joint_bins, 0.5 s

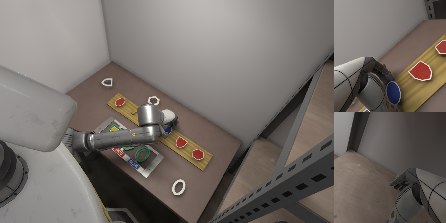R joints 10 54 -3 119 43 -80 28, 578 -456 219, 0 0 -100, 100 0 0, 104, tips 9 -10 133, 25 112 135, 7 113 135, -11 113 131. L joints 8 12 -37 109 -10 -80 42, 540 119 27, 0 0 -100, -100 -2 0, 56, tips 13 -14 134, 26 -86 135, 6 -86 135, -11 -43 71. Torso joints 871. Camera 117 -184 869, 48 36 -80, 70 -70 10

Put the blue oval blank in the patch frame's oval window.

128 128 128 128 128 128 128 255 128 128 128 128 128 128 128 128 128 128 128 128 126 127 128 143 127 113 125 135 127 129 128 128 128 128 129 127 128 128 128 127 128
